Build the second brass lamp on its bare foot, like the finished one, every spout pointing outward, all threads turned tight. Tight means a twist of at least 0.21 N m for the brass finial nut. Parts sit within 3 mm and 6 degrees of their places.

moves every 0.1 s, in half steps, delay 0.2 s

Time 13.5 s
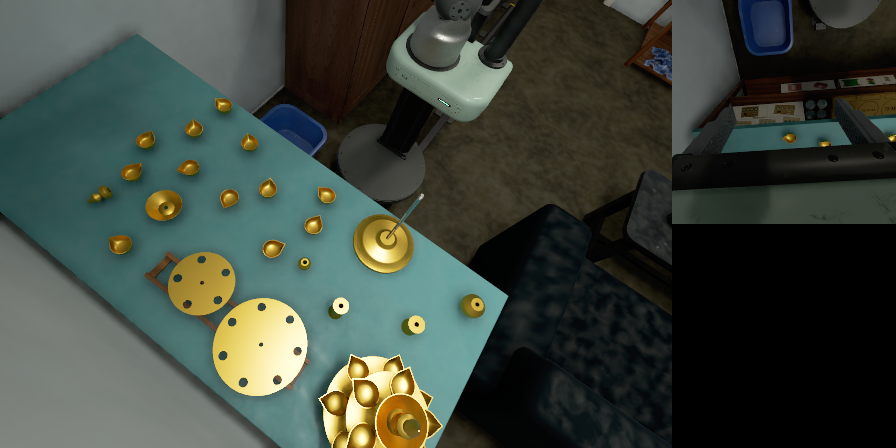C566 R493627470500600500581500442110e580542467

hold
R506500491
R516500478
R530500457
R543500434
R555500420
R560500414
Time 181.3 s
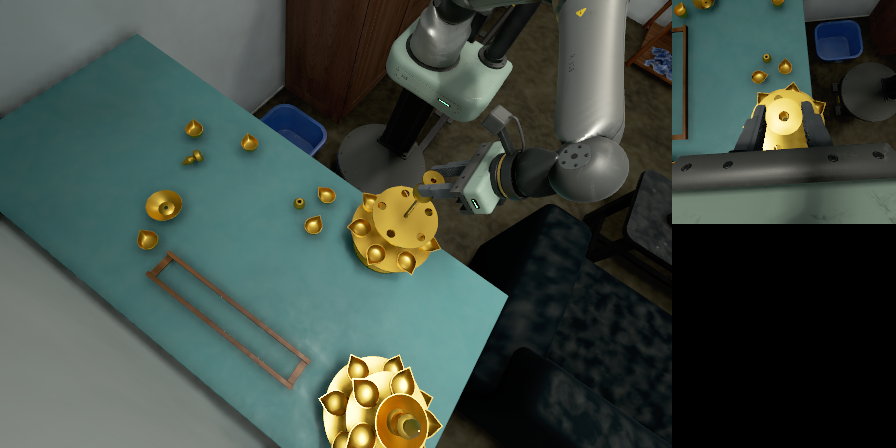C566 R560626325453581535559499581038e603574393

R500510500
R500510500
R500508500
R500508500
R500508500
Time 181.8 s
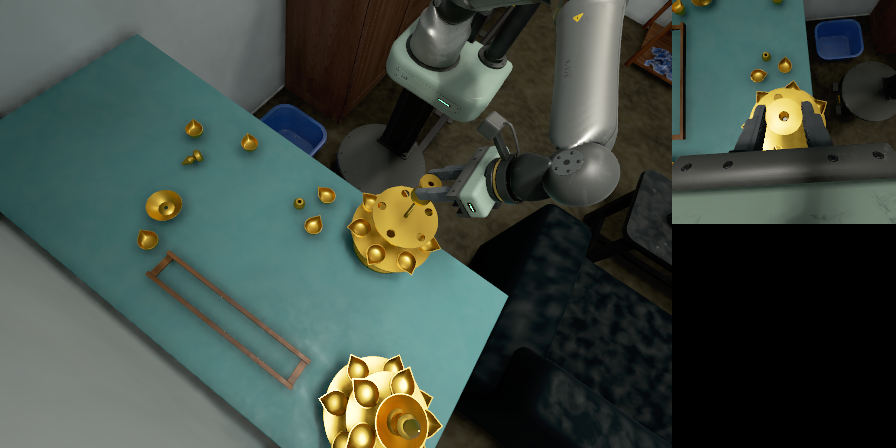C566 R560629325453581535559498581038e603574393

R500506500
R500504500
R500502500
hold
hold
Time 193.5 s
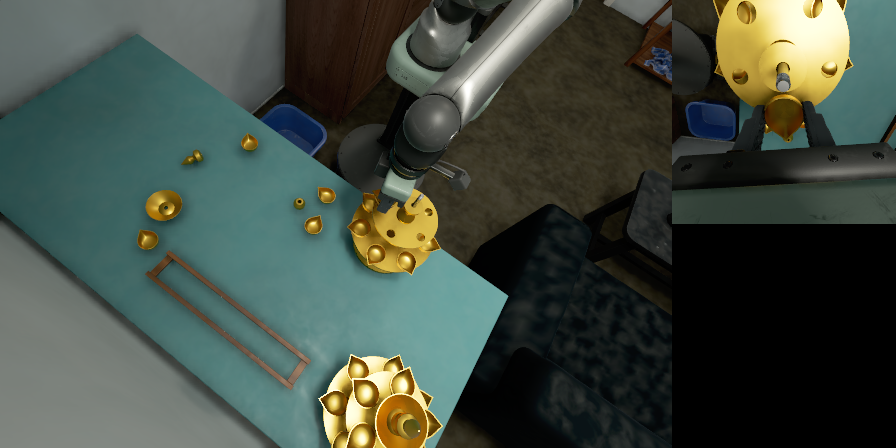C566 R550655329500600499464499407040e605570397

R499510498
R499510498
R500510500
R500510500
R500506500
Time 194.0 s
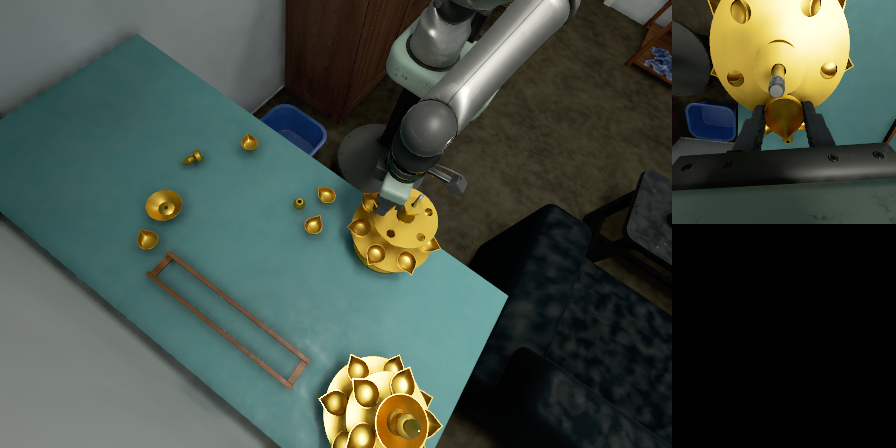C566 R549657329500600499463499407040e605571395

hold
hold
R500502500500500500515
hold
hold
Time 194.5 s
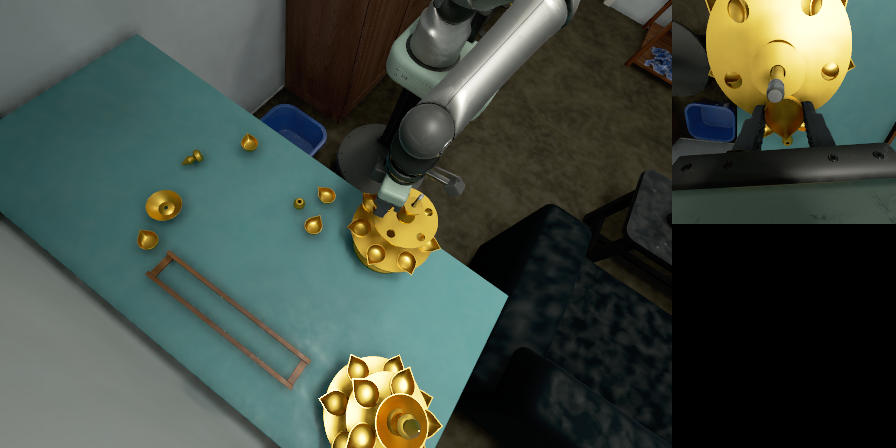C566 R549658329500600499463499407040e605572395

hold
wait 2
R500490500
R498478501
R495468504500502500500
R490464507500504500500
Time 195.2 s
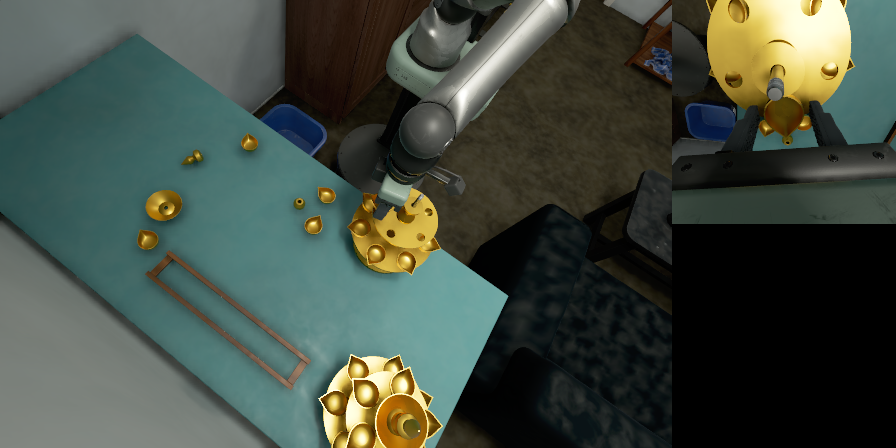C566 R549657329500600499463499407055e605572395

R475476519500508500500
R456498534500516500500e490496503
R440520546500522500500
R430536554500524500500
R425540557500526500500
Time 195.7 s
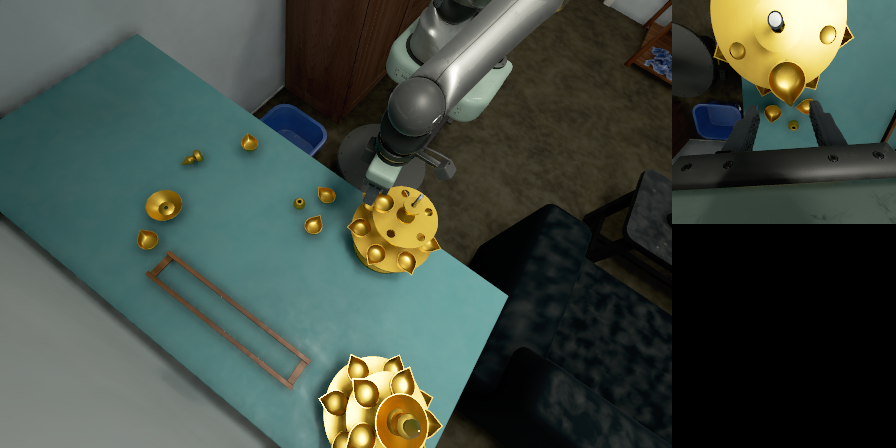C566 R542652335500600499454499411055e603569398

R425542557501526502500
R425542557501526502500
R425542557500526500500e461520485
R424540558500526500500
R425542557500526500500
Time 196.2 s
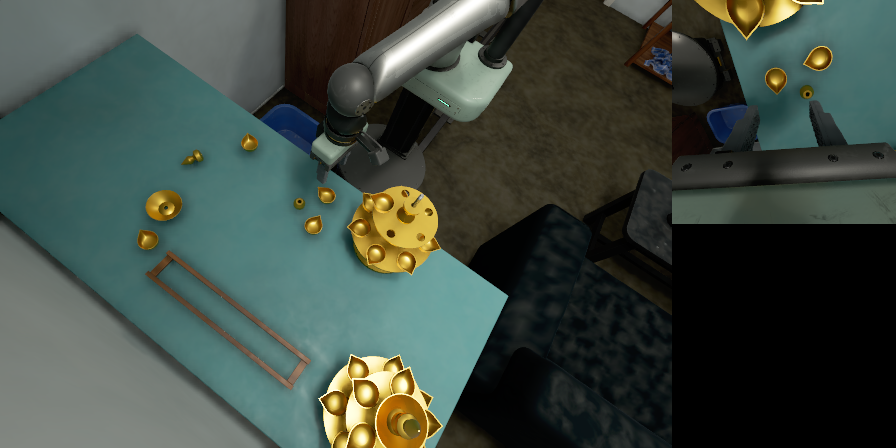C566 R521664350500600499433499425055e594571396

R425540557500526500500
R425540557500526500500
R425540557500526500500
R425542557500526500500
R425542557501526502500e442538494
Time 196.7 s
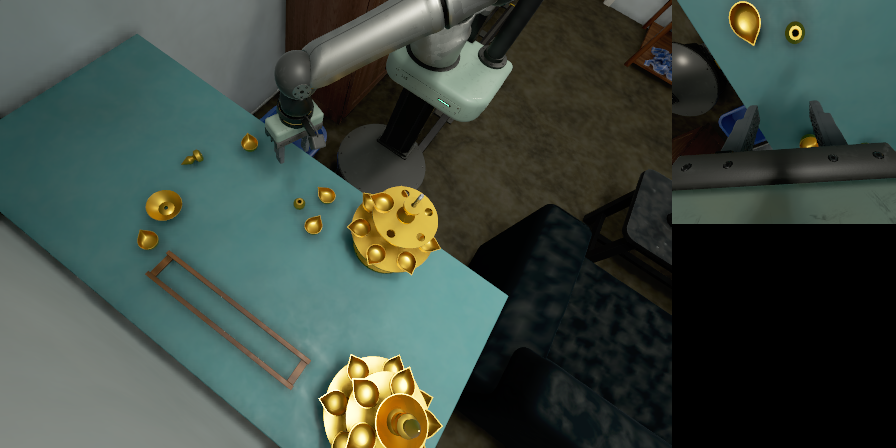C566 R500675367500600499417500445055e580577393

R425540557500526500500e441542495
R430538554500526500500
R437536549500524500500
R454526535498516501500
R470516523500510503500
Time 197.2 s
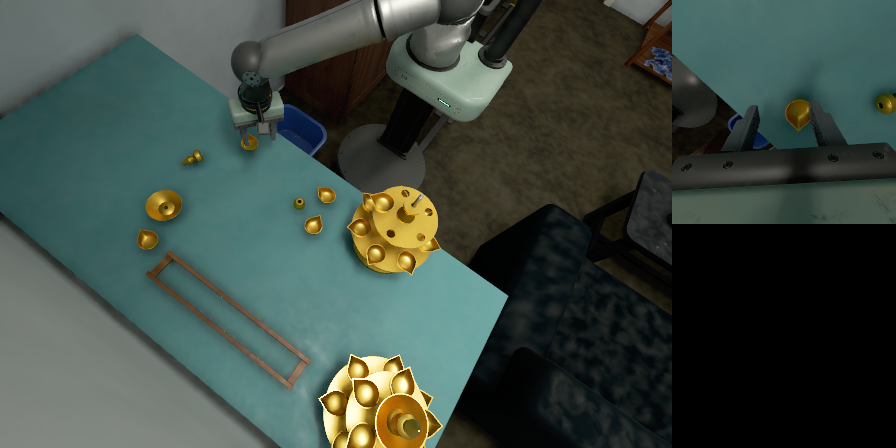C566 R480687382500600500405500468055e562588392

R486506511
hold
R500500500500500500500
hold
hold
hold
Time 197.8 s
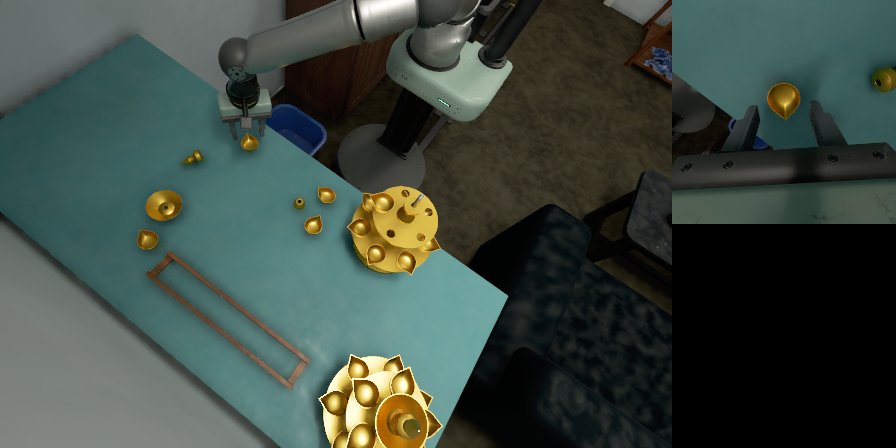C566 R474690387499600500404499474055e556592393

R500512500
R500526500
R500538500
R500544500
R500536500
R502522499
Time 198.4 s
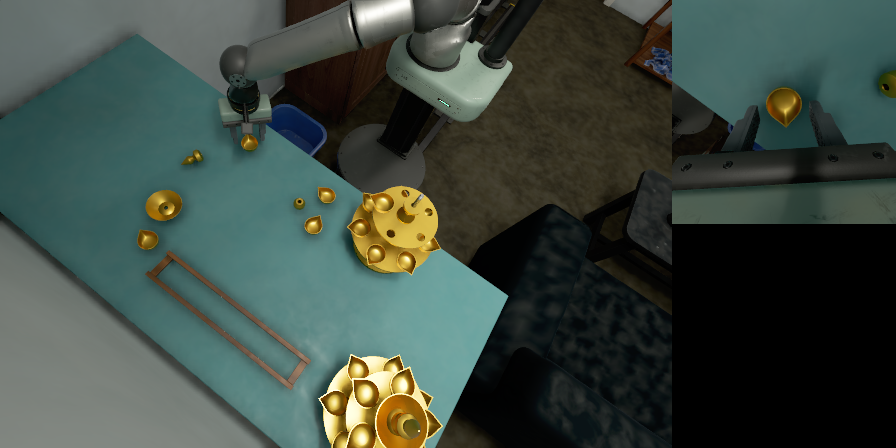C566 R474695386500600500404499474055e554594392

hold
hold
hold
R500500500500498500460
R500500500500498500460
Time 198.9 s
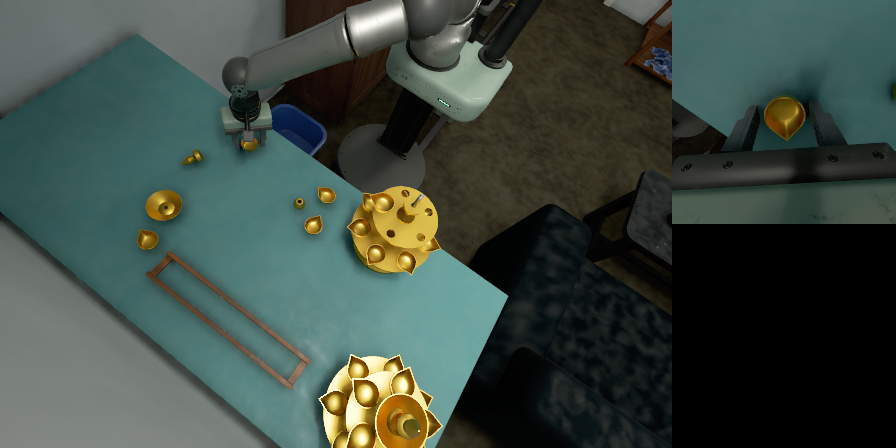C566 R474700386499600500404499474055e553597392

R498500501500500500460
R500500500500500500490
R500500500500500500490
R500500500500500500490
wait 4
R500490500
R502478499
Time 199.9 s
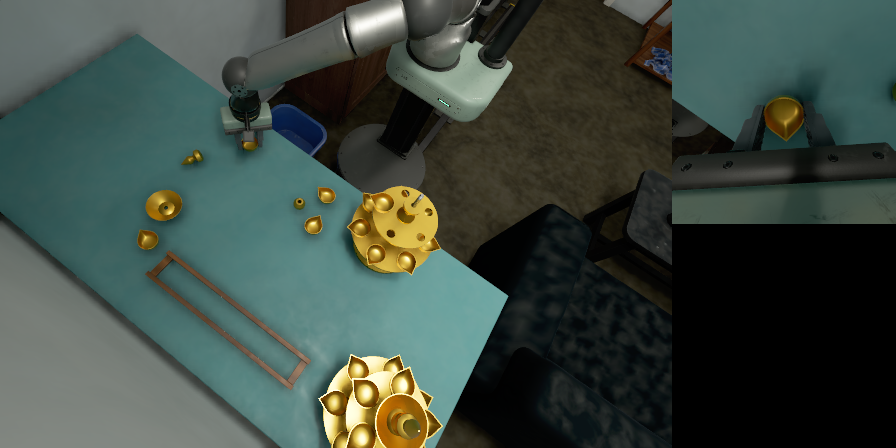C566 R474700386499600500404499473040e553597392

R506462491500492500500
R514448479500480500500
R526440462502462499500e533466500
R535436448502446499500e540464500
R543438437500436500500e541462504
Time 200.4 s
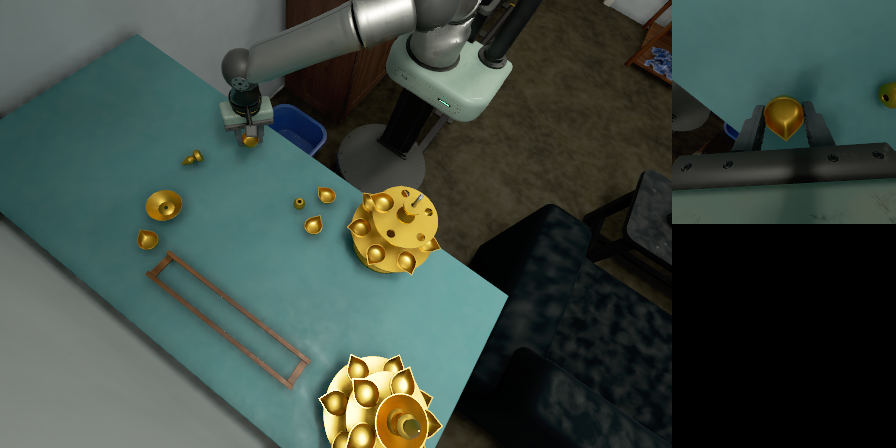C566 R476693384499600500406499466040e556592393

R547438433500430500500
R549436429500428500500
R548436431500430500500
R548438431502430499500
R548438431502428499500
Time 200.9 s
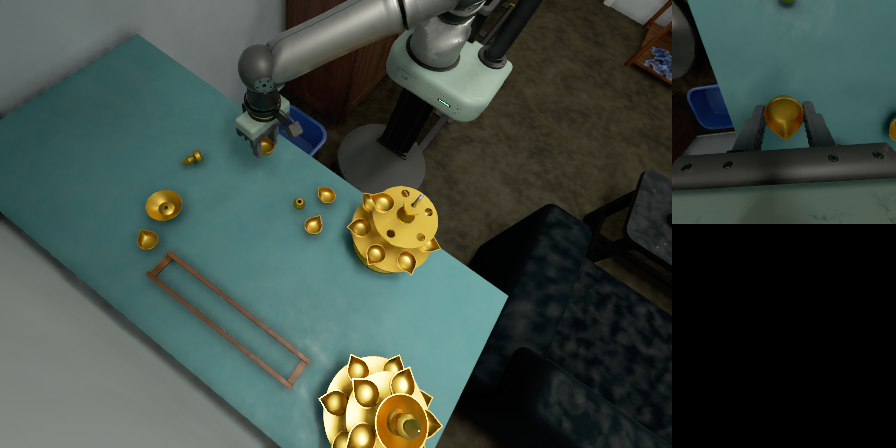C566 R487675367499600500443499418040e567581394

R550442431499428498500
R553446431499430498500e524486505
R560460431500430500500e526490498
R569476432500430500500e526492498
R574488436500430500500e528494497
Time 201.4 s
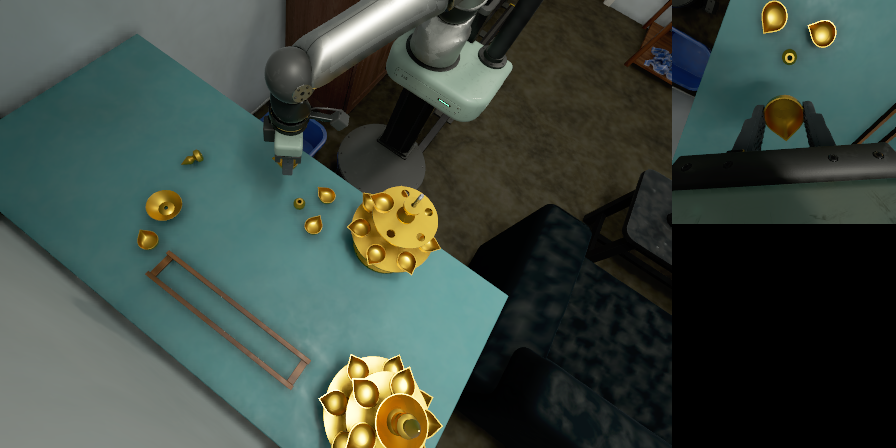C566 R501658348500600500509500400040e574575397

R581496435500428500500e528498494
R584498436500428500500e527502492
R583500437500430500500
R583500437499430498500
R581500435499430498500
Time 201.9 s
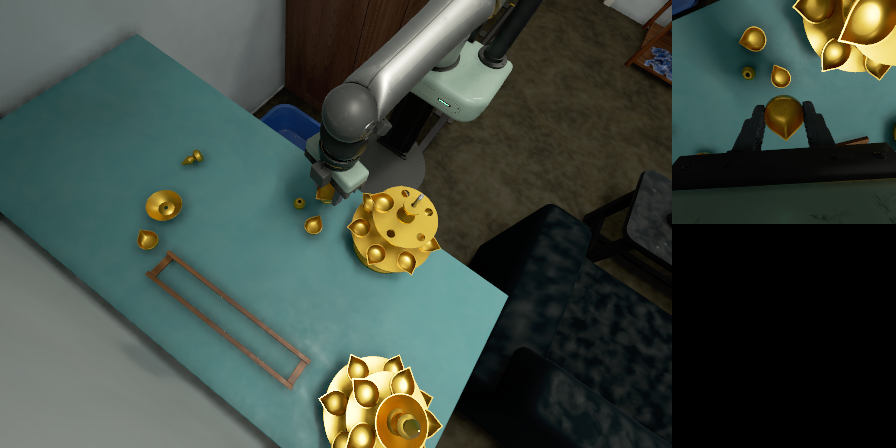C566 R523655329500600500571500429040e581574395

R583500434500430500500
R584502438500430500500
R583500451500428500500
R582498470500430500500
R582500498500434500500
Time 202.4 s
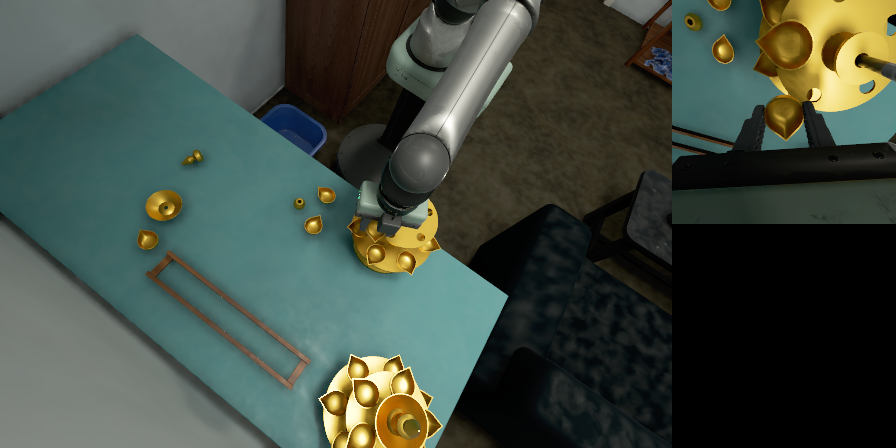C566 R546655312500600500600500491040e586578391

R576500520499440498500e537462525
R558498523499454498500e529466525
R537500519500470500500
R516500511500486500500
hold
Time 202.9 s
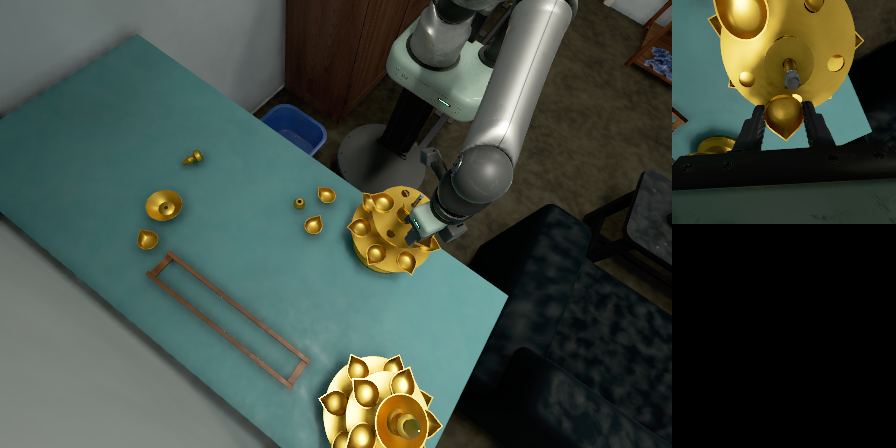C566 R567655311501600499588500548040e594573394

R500500500
hold
hold
R500502500501500502500
R497506500
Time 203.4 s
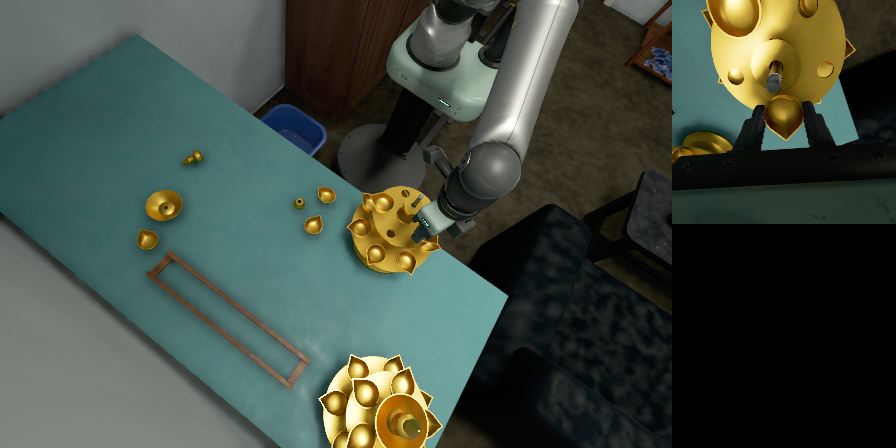C566 R569655312501600500585500553040e595571396

R499508498
R497510500502500499500
R500512500
R500510500
R500506500
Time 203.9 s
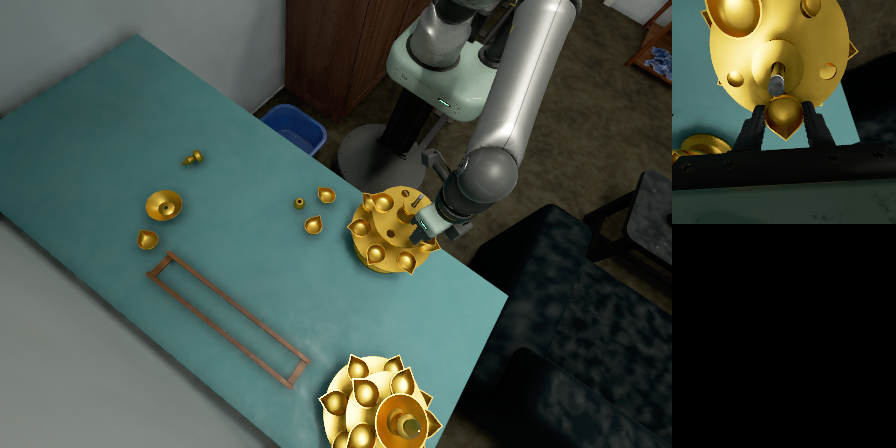C566 R569657312500600501585499553040e595572395

R500506500
hold
hold
hold
R500500500500500500515
hold
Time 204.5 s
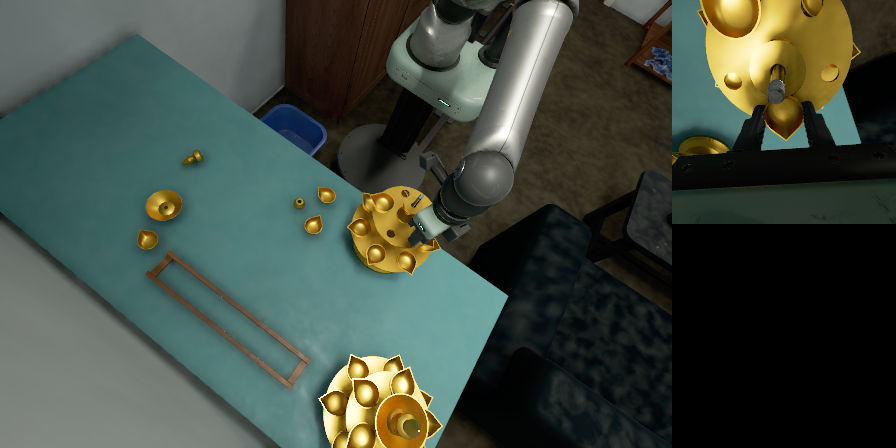C566 R569659312500600501584499553040e595573394

hold
hold
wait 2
R500490500
R500478500
R495464496
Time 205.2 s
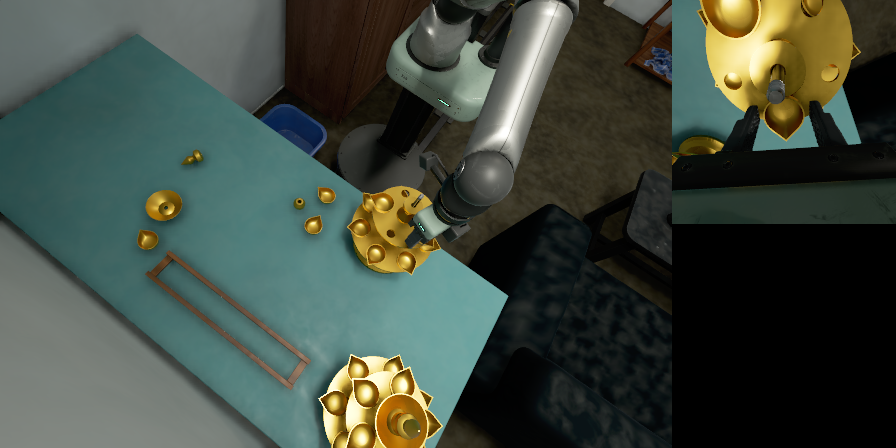C566 R569659312501600501584499553055e595573394

R484456489
R465464477500498500500
R445478471500494500500
R429490484500492500500
R420496508500492500500
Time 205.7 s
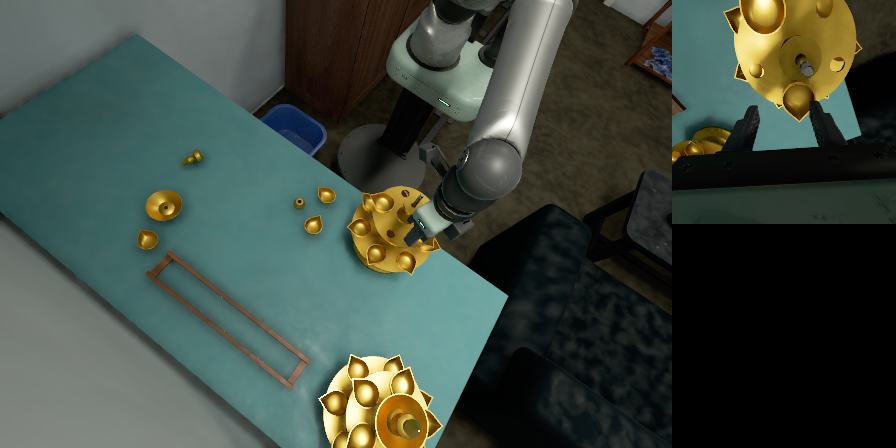C566 R563649309500600501584499555055e592573394

R418500538500492500500
R421500561498492501500
R425504570498492501500
R432516570500492500500e482472532
R447538566501492502500
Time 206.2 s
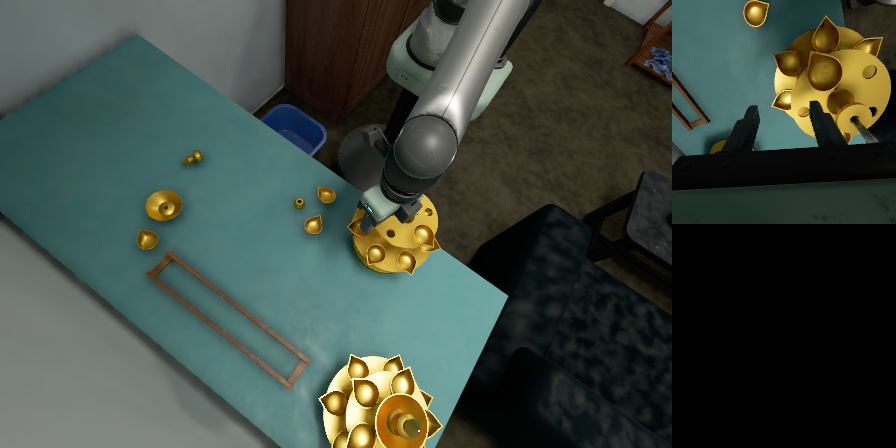C566 R541648317500600500579500561055e581574395

R465558562501492502500
R473574561500492500500
R481584560500492500500
R485588559500492500500
R485588557500492500500
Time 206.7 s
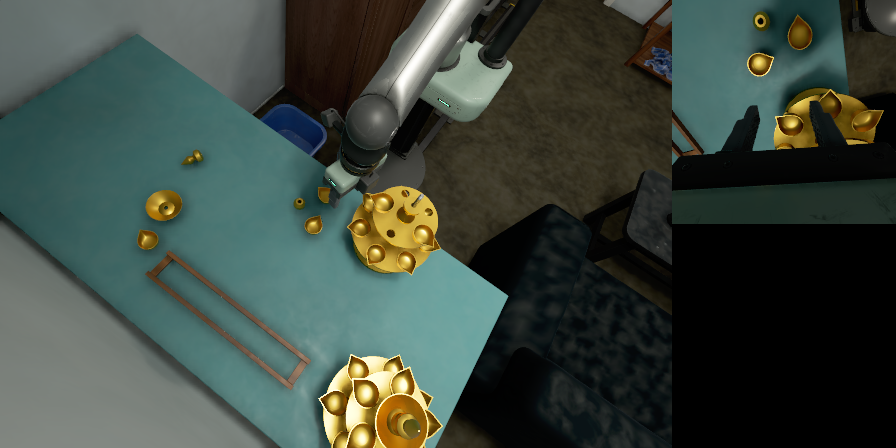C566 R529663335500600500574500567055e577568403

R484584555500492500500
R486576551500494500500
R491556537500496500500
R494536525501496502500
R499518511
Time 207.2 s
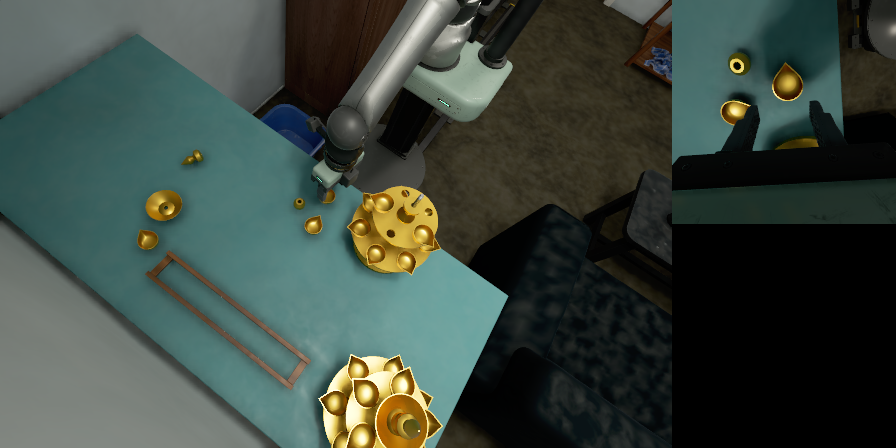C566 R525686350500600500569500572055e571569403

R500506503500500500500
hold
R500498500
R500500500
R499512498
R499526498e497514487
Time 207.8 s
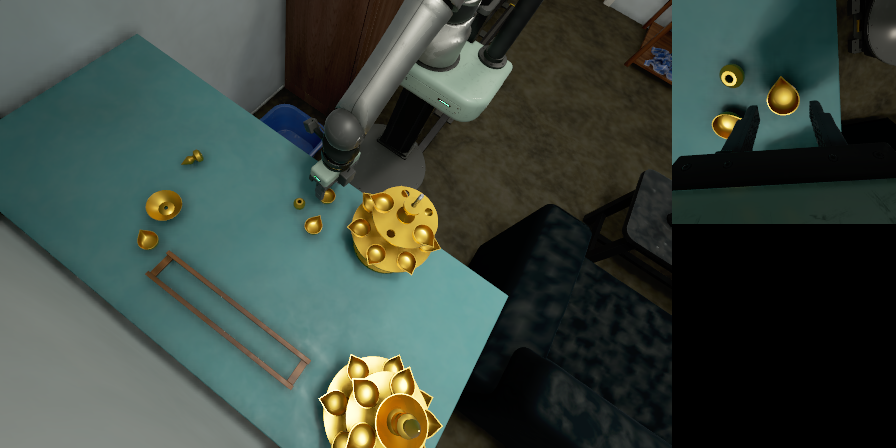C566 R525690352500600501568500573055e569570403

R502538499e495520481
R502544499e491524482
R499536498e490520487
R500522500e494512492
R500508500e498504497
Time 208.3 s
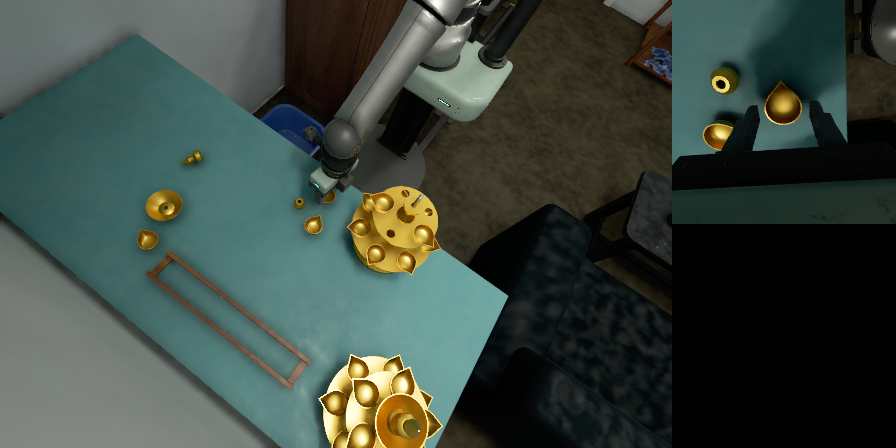C566 R525696352500600501568500573055e568575400

Re499502498
hold
hold
R500500500499500498460
R500500500499500498460
R500500500500500500460
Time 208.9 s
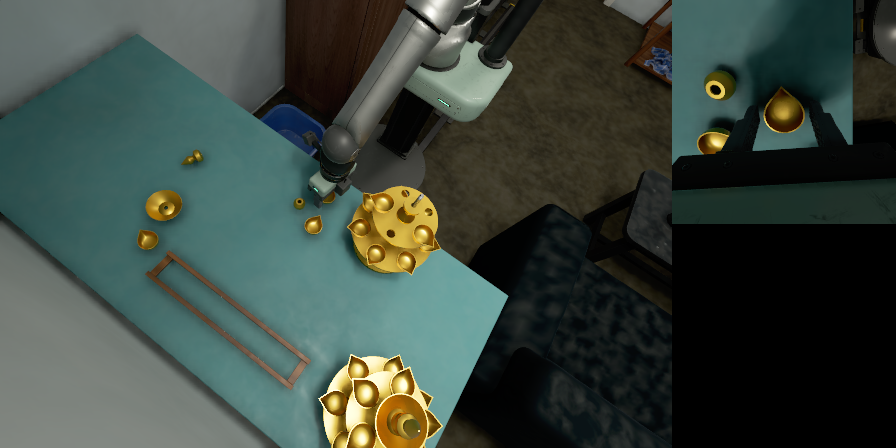C566 R525700352500600501568500573055e567576398

R500500500500500500490
R500500500500500500490
R500500500500500500490
hold
hold
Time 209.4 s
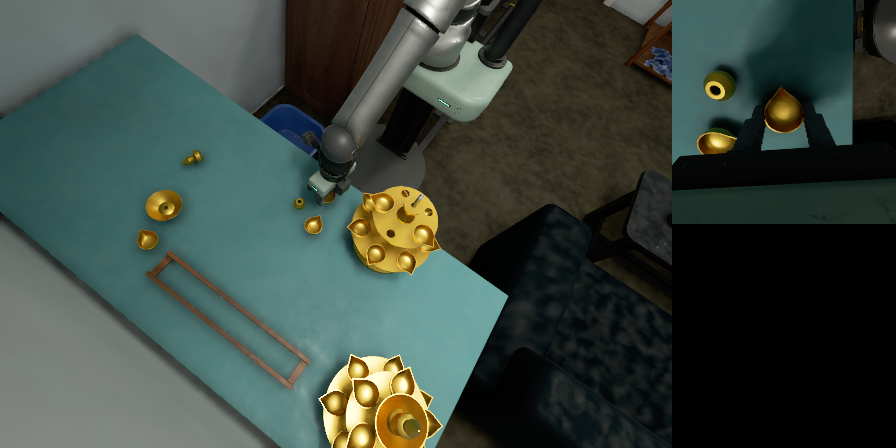C566 R525700352500600500568500573040e566576399

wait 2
R500490500
R500478500500498500500
R503460498500492500500
R505442494500486500500
R510424487500472500500
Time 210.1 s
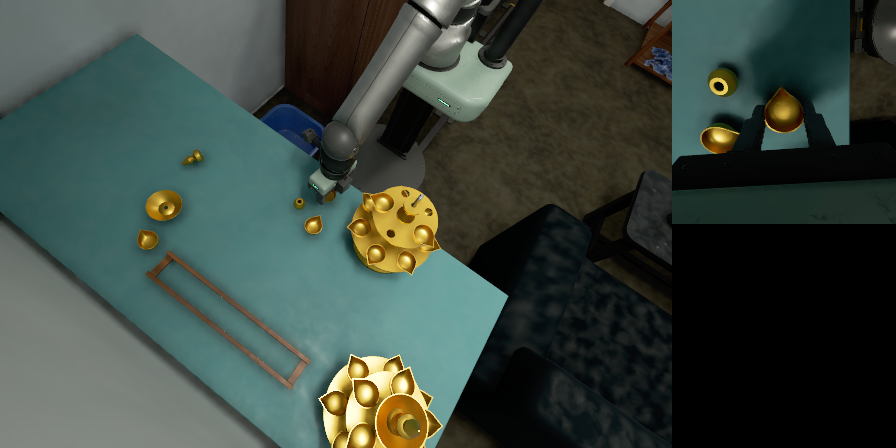C566 R525697352500600500567500574040e567575400

R513412480500458500500
R516406478500450500500e520466530
R517404477500444500500
R519404475502444499500
R515404473502444499500
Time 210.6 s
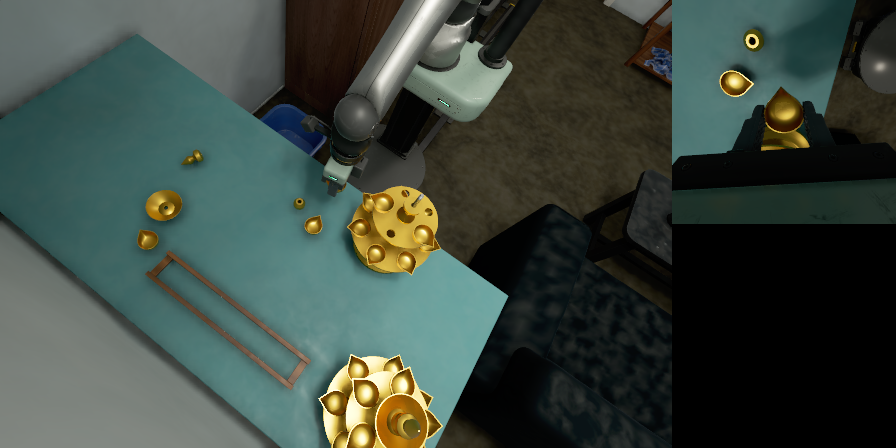C566 R529674347500600500537500593040e571565408

R521412469500442500500
R528424464500442500500
R535446450500444500500
R544470439500444500500
R552494427500444500500
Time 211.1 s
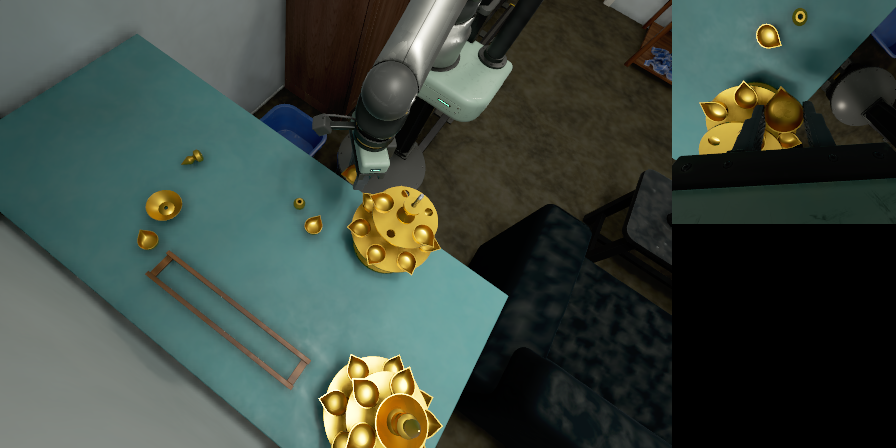C566 R535650338500600500481500598040e574560414

R556510425500444500500
R552526427500446500500
R545532438499452498500
R533526454499466498500
R522516470498478501500
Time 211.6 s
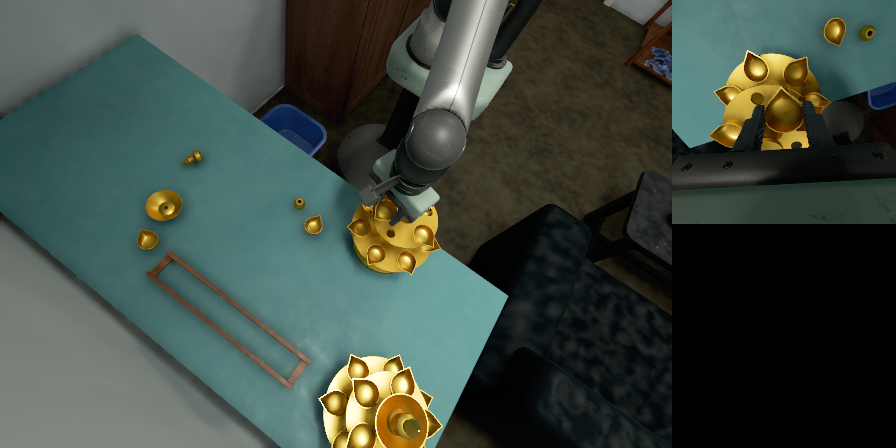C566 R549651319500600501434499575040e574568403

R510508487498488501500
hold
hold
hold
R500502500
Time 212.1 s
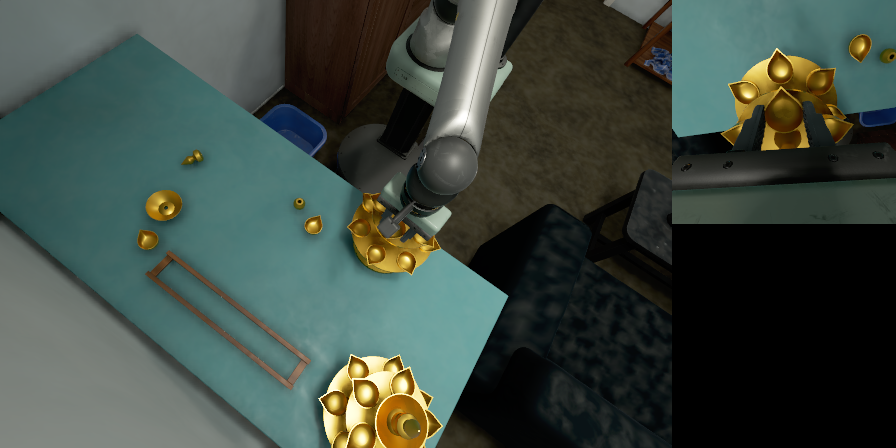C566 R553655313500600500423499564040e574573398

R500506500e508500497
R500508500
R500510500
R499510498
R500510500
R500508500
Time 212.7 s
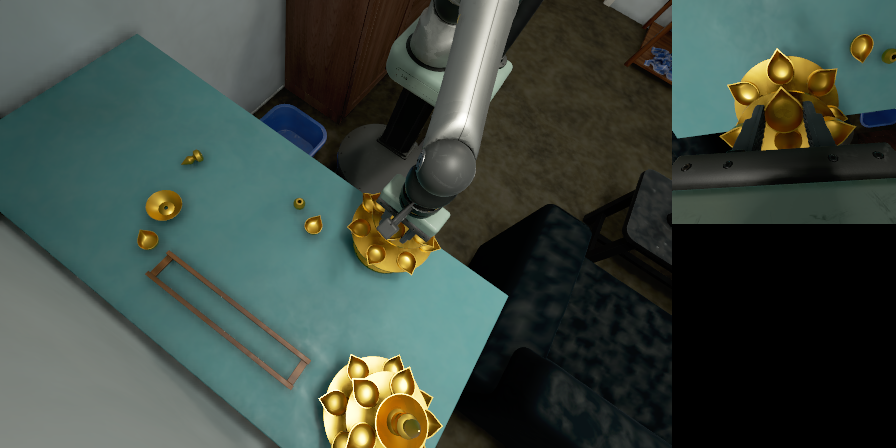C566 R553656313500600500423500564040e575573398

R500506500
hold
hold
hold
R500500500500502500515
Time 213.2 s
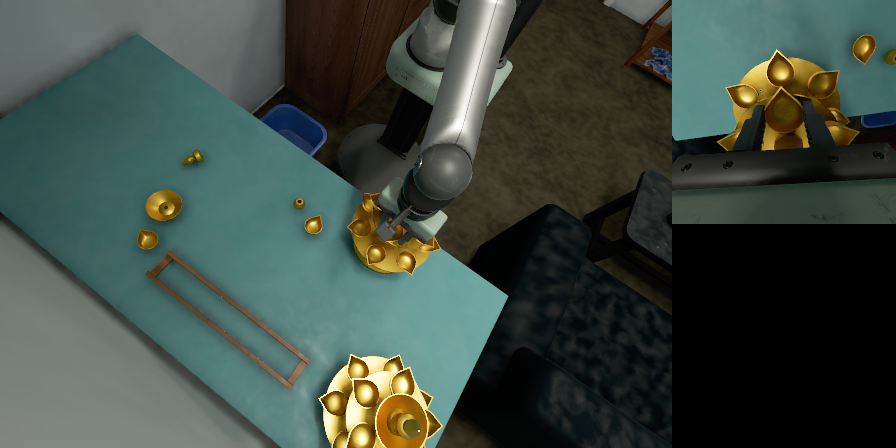C566 R553658313500600500423500564040e575574397

hold
hold
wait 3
R500492500
R498480501
R495466504
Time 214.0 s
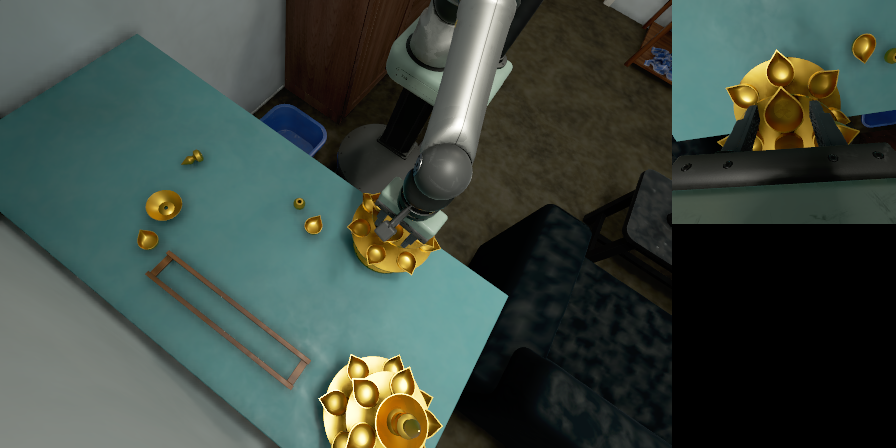C566 R553658313500600500424500565055e575574397

R488456507
R468462514500504500500
R447474526500508500500
R427492536500510500500
R419506539500510500500
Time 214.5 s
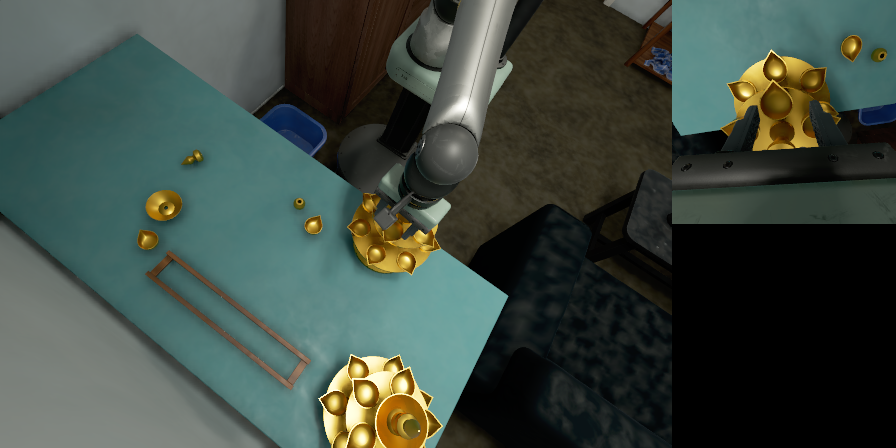C566 R550650315499600500425499566055e574571400

R426530534500512500500
R439554529500512500500
R453574524500512500500
R462588519500512500500
R467596516500512500500
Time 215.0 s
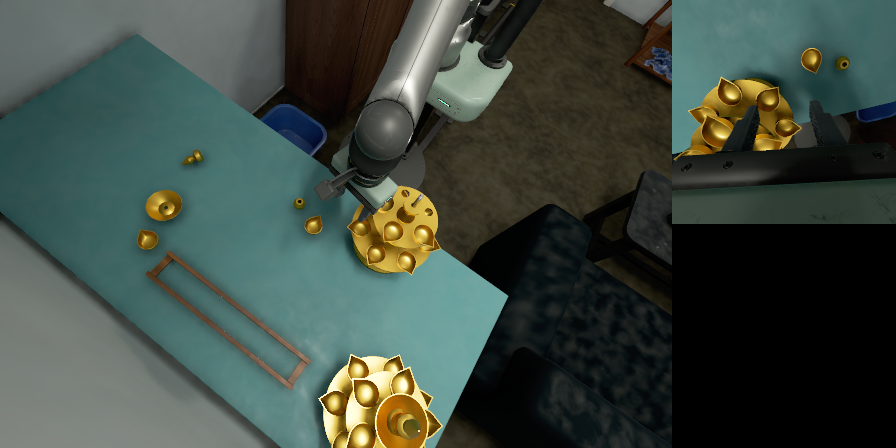C566 R530655324500600500432500573055e565571404

R467594516500512500500e480534480
R468590514500512500500
R474582512498510501500
R479560511498508501500
R486536508
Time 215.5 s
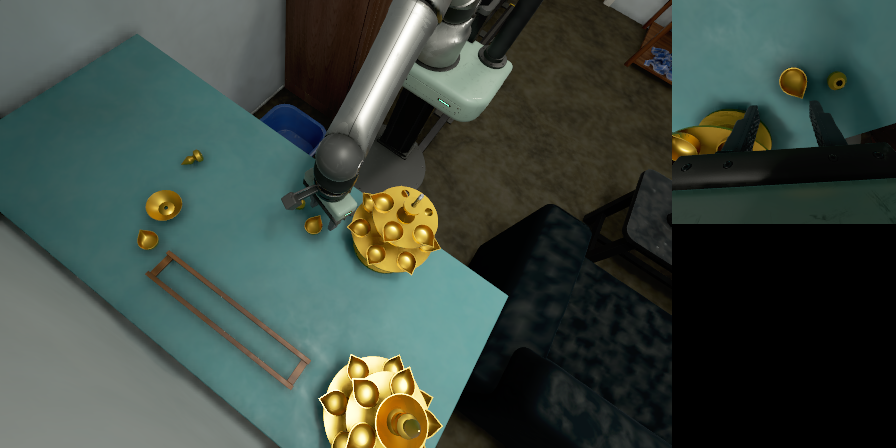C566 R520680329500600500441500581055e559580399

R494518502500502500500
R498506501
hold
hold
R500512500
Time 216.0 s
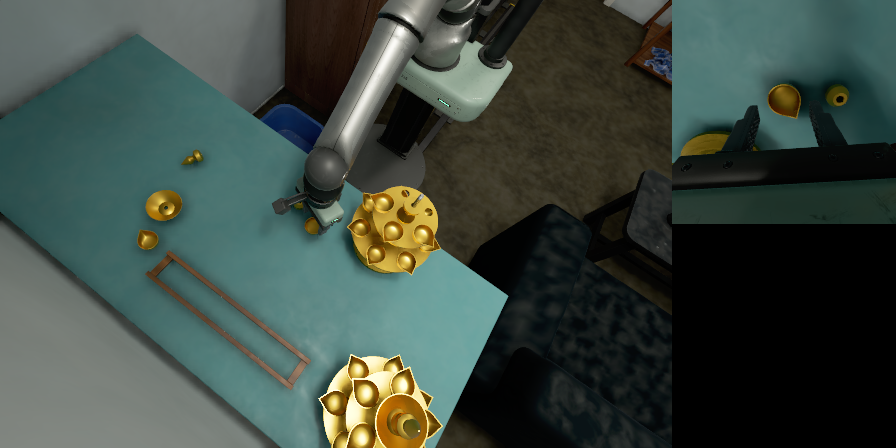C566 R517690331500600500445500583055e556585398

R500526500
R500538500
R500542500
R500534500
R500520500
